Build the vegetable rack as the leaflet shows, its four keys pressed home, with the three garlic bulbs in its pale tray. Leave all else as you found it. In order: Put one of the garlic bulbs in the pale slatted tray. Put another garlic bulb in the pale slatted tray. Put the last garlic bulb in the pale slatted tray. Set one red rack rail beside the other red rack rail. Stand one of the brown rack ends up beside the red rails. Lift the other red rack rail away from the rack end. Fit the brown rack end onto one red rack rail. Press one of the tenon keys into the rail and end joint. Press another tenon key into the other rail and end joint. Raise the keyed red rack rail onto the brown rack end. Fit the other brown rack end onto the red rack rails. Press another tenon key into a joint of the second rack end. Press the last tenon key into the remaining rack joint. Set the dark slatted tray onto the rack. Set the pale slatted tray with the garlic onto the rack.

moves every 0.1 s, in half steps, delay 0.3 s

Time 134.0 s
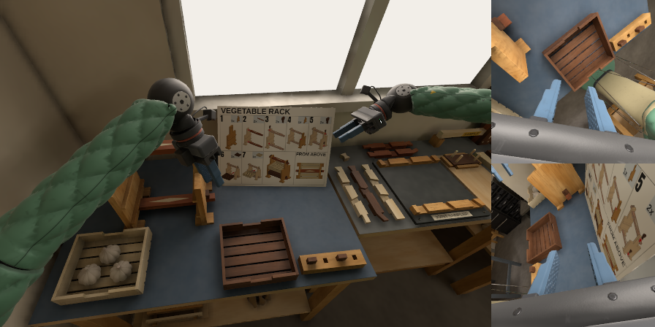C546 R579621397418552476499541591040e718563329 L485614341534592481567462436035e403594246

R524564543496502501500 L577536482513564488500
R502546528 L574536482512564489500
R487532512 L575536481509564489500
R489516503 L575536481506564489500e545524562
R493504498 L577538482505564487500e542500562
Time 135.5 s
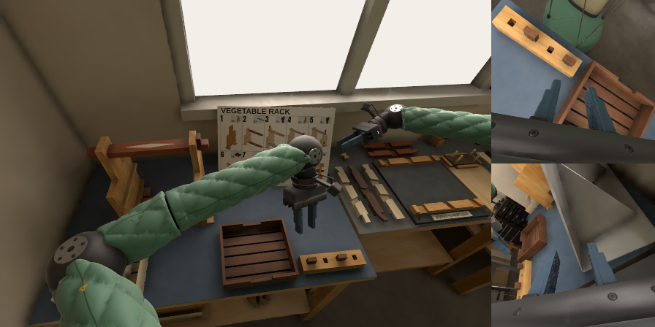C546 R591642412413543474500551586040e716581331 L547649327509586449407489465035e435606288

L503520483499518490500e510524502
L499506493e508514503
Le507506504
hold
hold
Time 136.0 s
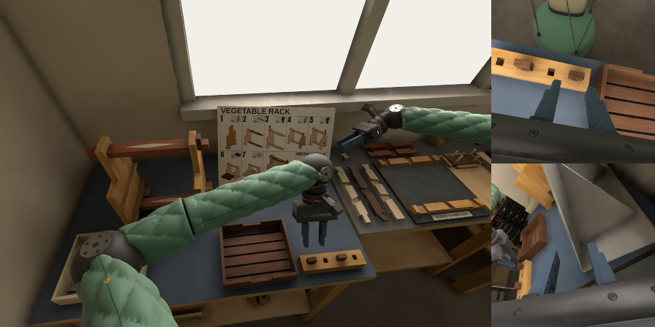C546 R591642412413543474500550586040e716581332 L551657322506584446401501490035e438611289

hold
hold
R494496497 L494500497
hold
hold
hold
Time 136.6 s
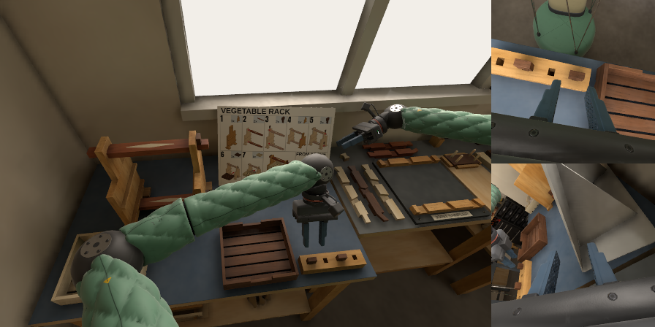C546 R591642412413543474500551586040e716581331 L551657322506584446401501490035e438611289

R486502494
R472508491500498500500
R465510489
R464512488
R458516485
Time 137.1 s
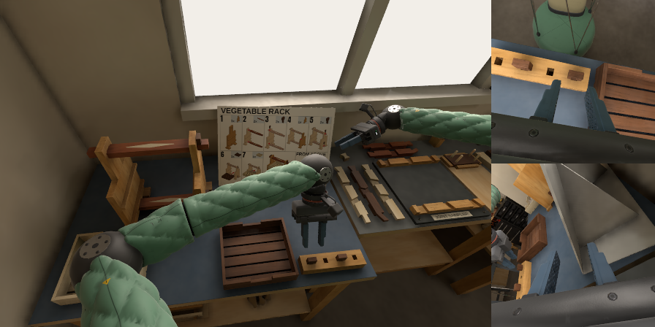C546 R587643411413543474499551586040e714581333 L551657322506584446401501489035e438611289

R457518483
R462516486
R471512489
R480504491
hold
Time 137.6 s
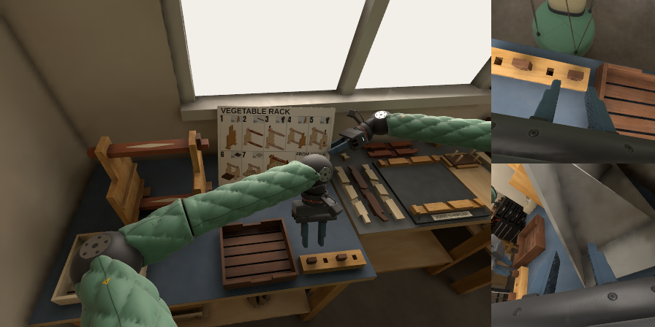C546 R578648409414543474499551586040e710584335 L551657322506584446401501489035e438611289

hold
R501498499501500499460
R499498499
hold
hold
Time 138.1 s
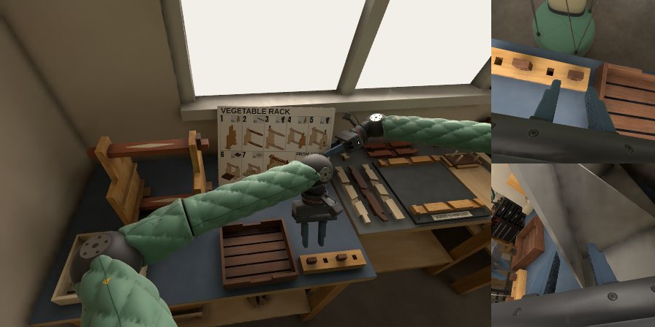C546 R575649408414543474499550586039e708585336 L551657322506584446401501489035e438611289

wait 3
R499496496500498500500
R496496493500496500500
R495496491500494500500
R495496491500494500500
R495496491500494500500
